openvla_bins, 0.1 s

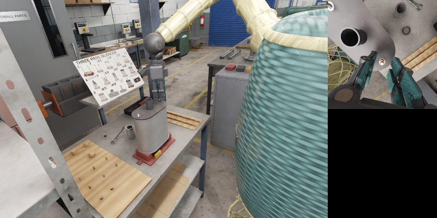R -23 -69 837, 7 87 49, 4 -50 87, 34. Base. Camera 627, -7 -87 -49

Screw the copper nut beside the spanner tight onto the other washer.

122 123 127 128 128 128 77 128 128 128
